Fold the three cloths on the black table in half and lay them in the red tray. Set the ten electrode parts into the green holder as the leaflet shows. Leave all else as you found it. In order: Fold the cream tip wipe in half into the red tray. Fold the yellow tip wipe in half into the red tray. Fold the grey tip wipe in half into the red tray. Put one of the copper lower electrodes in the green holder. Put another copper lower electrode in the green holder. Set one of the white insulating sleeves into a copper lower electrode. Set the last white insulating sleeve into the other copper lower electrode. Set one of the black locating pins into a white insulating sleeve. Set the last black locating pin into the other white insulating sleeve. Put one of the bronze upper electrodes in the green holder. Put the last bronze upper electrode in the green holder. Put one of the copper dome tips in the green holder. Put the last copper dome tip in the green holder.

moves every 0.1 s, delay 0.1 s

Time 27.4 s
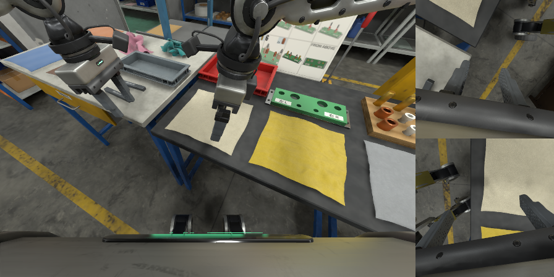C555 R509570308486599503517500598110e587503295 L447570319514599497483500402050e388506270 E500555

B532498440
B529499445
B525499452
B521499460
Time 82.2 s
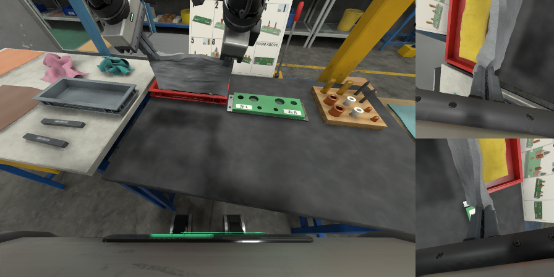C555 R514554349495586551514450586002e585506297 L462554358522586546485550414002e398508284 E500555

R497500537507500499500 L497500537507500499500e510503510
R499502539507500499500 L498502539507500499500e513506514
R500503541507500499500 L499503541507500499500e515508515
R500503541507500499500 L500504541507500499500
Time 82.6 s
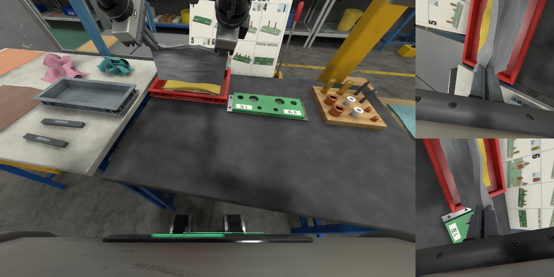C555 R513555365496581559513442580002e579509300 L461555374523581554486558420002e402511289 E500555

R500504541507500499500 L500504541507499499500
R501505540507500499500 L500504539507499499500
R501505537507500499500 L501505536507500499500
R502506531507500499500 L501506532507500498500
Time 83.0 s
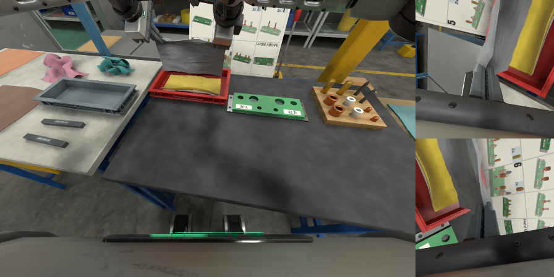C555 R513557383497575566512434574002e572513304 L460557392524575562487566426002e410515296 E500555

R502506527507500499500 L501506527507500498500
R502507523505500499500 L502507523506500499500
R502508519504500500500 L502508519504500500500
R502511516504500500500 L502511516503500500500
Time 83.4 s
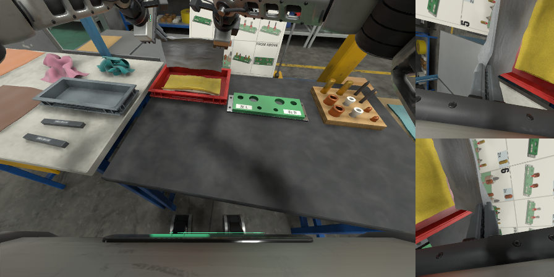C555 R513560396499569573511428568002e566518306 L461560404526568568488572432002e418521301 E500555

R503512514503500499500 L502512514503500499500
R502513511503500499500 L502513512504499499500
R502513509503500500500 L502513509
R502509505502500500500 L502508505502500500500
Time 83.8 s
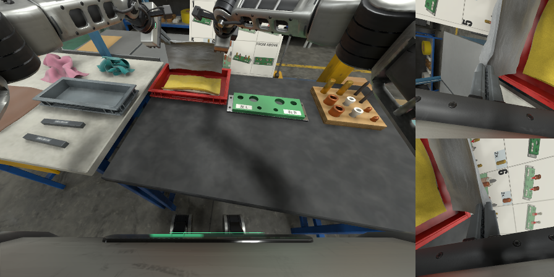C555 R514565402499565576511425565002e563523307 L462565411526565571489576435002e423527303 E500555

L501502502
hold
hold
hold
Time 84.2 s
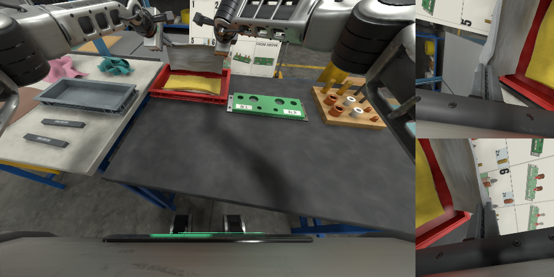C555 R514567403499564577511424564002e562524307 L463567412526564573489577437002e424528304 E500555

hold
hold
hold
hold
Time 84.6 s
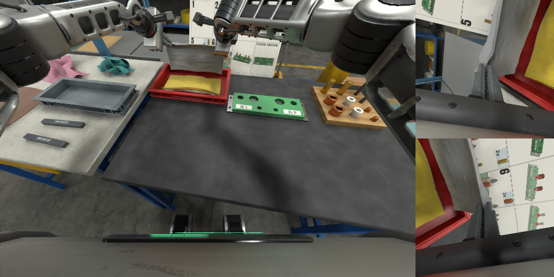C555 R514567403499564577511424564002e562524307 L463567412526564572489577437002e424528304 E500555

hold
hold
hold
hold
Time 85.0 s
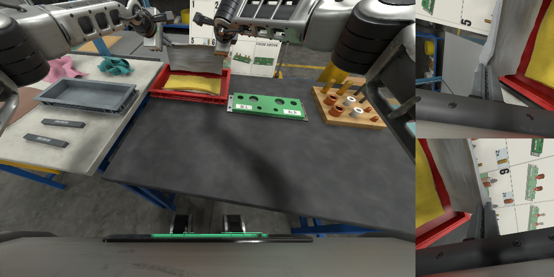C555 R514567403499564577511424564002e563524307 L462567412526564572489577437002e424528304 E500555

hold
hold
hold
hold
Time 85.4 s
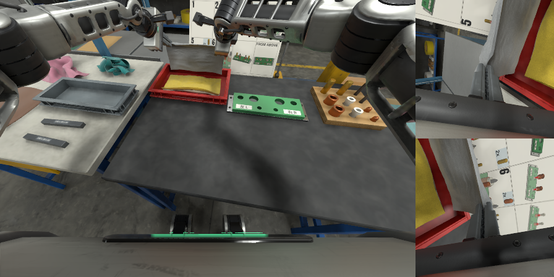C555 R514567403499564577511424564002e563524307 L462567412526564572489577437002e424528304 E500555

hold
hold
R499502495499500500500 L499503495499500500500
R499505490497500500500 L498506490497500500500
